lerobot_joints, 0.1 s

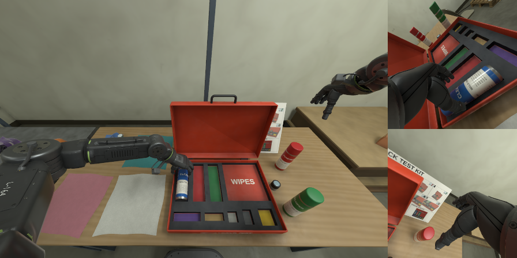R joints 143 76 -128 100 -99 73 -140, 517 -442 392, 0 0 -100, 95 -30 0, 81, tips 13 -10 103, 18 89 104, 3 90 105, -11 90 102, -24 88 86. L joints 77 41 -101 107 86 -45 -26, 432 57 97, 1 10 -100, -3 99 10, 59, tips 12 -4 105, 18 -75 105, 3 -75 105, -11 -75 102, -23 -75 91. Torso joints 774. Base. Head 0 43. Camera 137 -2 650, 73 0 -68, 0 -100 0
{"right_j1.pos": 143.5, "right_j2.pos": 75.6, "right_j3.pos": -128.1, "right_j4.pos": 99.9, "right_j5.pos": -99.3, "right_j6.pos": 72.8, "right_j7.pos": -140.0, "right_grip.pos": 100, "right_thumb_x.pos": 12.5, "right_thumb_y.pos": -10.4, "right_thumb_z.pos": 103.3, "right_index_x.pos": 17.7, "right_index_y.pos": 89.0, "right_index_z.pos": 104.3, "right_middle_x.pos": 3.3, "right_middle_y.pos": 89.6, "right_middle_z.pos": 105.3, "right_ring_x.pos": -10.5, "right_ring_y.pos": 89.9, "right_ring_z.pos": 102.2, "right_little_x.pos": -23.7, "right_little_y.pos": 87.9, "right_little_z.pos": 85.7, "left_j1.pos": 76.6, "left_j2.pos": 40.7, "left_j3.pos": -101.3, "left_j4.pos": 107.0, "left_j5.pos": 86.5, "left_j6.pos": -44.5, "left_j7.pos": -25.6, "left_grip.pos": 73, "left_thumb_x.pos": 12.3, "left_thumb_y.pos": -3.9, "left_thumb_z.pos": 104.6, "left_index_x.pos": 18.0, "left_index_y.pos": -75.2, "left_index_z.pos": 105.4, "left_middle_x.pos": 3.1, "left_middle_y.pos": -75.2, "left_middle_z.pos": 105.3, "left_ring_x.pos": -10.9, "left_ring_y.pos": -75.2, "left_ring_z.pos": 102.1, "left_little_x.pos": -23.1, "left_little_y.pos": -75.0, "left_little_z.pos": 91.2, "t1.pos": 774.3, "forward.pos": 0.0, "left.pos": 0.0, "turn_left.pos": 0.0, "pan.pos": 0.0, "tilt.pos": 43.0}

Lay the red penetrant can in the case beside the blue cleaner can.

{"right_j1.pos": 143.5, "right_j2.pos": 75.6, "right_j3.pos": -128.1, "right_j4.pos": 100.0, "right_j5.pos": -99.3, "right_j6.pos": 72.9, "right_j7.pos": -140.0, "right_grip.pos": 100, "right_thumb_x.pos": 12.5, "right_thumb_y.pos": -10.3, "right_thumb_z.pos": 103.3, "right_index_x.pos": 17.8, "right_index_y.pos": 89.0, "right_index_z.pos": 104.3, "right_middle_x.pos": 3.3, "right_middle_y.pos": 89.6, "right_middle_z.pos": 105.3, "right_ring_x.pos": -10.6, "right_ring_y.pos": 89.9, "right_ring_z.pos": 102.2, "right_little_x.pos": -23.7, "right_little_y.pos": 87.8, "right_little_z.pos": 85.8, "left_j1.pos": 78.5, "left_j2.pos": 45.2, "left_j3.pos": -101.7, "left_j4.pos": 111.1, "left_j5.pos": 81.4, "left_j6.pos": -43.2, "left_j7.pos": -14.0, "left_grip.pos": 74, "left_thumb_x.pos": 12.3, "left_thumb_y.pos": -3.3, "left_thumb_z.pos": 104.6, "left_index_x.pos": 18.0, "left_index_y.pos": -75.7, "left_index_z.pos": 105.4, "left_middle_x.pos": 3.1, "left_middle_y.pos": -75.8, "left_middle_z.pos": 105.3, "left_ring_x.pos": -10.9, "left_ring_y.pos": -75.7, "left_ring_z.pos": 102.0, "left_little_x.pos": -23.2, "left_little_y.pos": -75.0, "left_little_z.pos": 91.2, "t1.pos": 774.3, "forward.pos": 0.0, "left.pos": 0.0, "turn_left.pos": 0.0, "pan.pos": -0.1, "tilt.pos": 43.0}
